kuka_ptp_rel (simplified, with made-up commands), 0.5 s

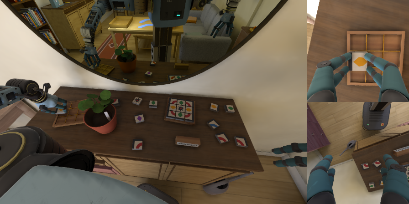R joints -12 112 20 127 -69 82 132, 365 -303 231, 0 0 -100, 0 100 0, 112, tips 19 -66 131, 19 66 131, -19 66 131, -19 -66 131. L joints 86 120 -108 95 -96 53 -76, 247 677 56, 20 19 -96, 59 -80 -3, 28, tips 19 22 130, 19 -22 130, -19 -29 131, -19 29 131. Torso joints 801. Base. Head 26 50. Camera 121 36 587, 58 28 -77, 44 -90 0

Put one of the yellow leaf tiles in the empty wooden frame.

R: PTP_REL {A1 -0.06, A2 0.08, A3 0.07, A4 -0.03, A5 0.06, A6 -0.03, A7 0.01}
L: PTP_REL {A1 0.91, A2 -1.35, A3 -2.79, A4 -1.56, A5 -0.08, A6 -1.41, A7 -0.02}
L: GRIP(13.4)
